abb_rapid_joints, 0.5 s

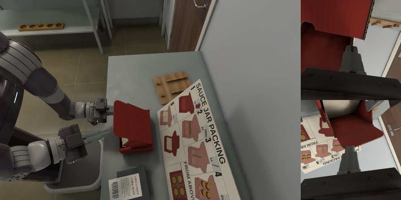R joints -12 -6 78 105 -14 -60 15, 431 -60 237, 80 39 -45, -33 92 21, 0. L joints -30 42 84 57 30 -83 3, 479 76 114, 98 1 -18, -1 100 -1, 2. Torso joints 829. Base. Camera 559 -226 734, 5 48 -87, 100 -9 1
T_ROB_R: MoveAbsJ [-12.4,-5.9,77.7,104.8,-14.0,-59.9,14.7], vmax, fine, tool0;
T_ROB_R: g_MoveTo 0.0;
T_ROB_L: MoveAbsJ [-29.7,42.3,84.5,57.2,29.7,-83.2,2.6], vmax, fine, tool0;
T_ROB_L: g_MoveTo 2.0;
Set_torso [828.7];
Set_base [0.0,0.0,0.0];

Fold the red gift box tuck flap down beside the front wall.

T_ROB_R: MoveAbsJ [-14.1,1.8,74.1,97.1,-19.6,-55.4,19.5], vmax, fine, tool0;
T_ROB_L: MoveAbsJ [-29.9,42.2,84.5,57.3,29.9,-83.3,2.5], vmax, fine, tool0;
T_ROB_L: g_MoveTo 0.0;
Set_base [-0.1,0.0,0.0];
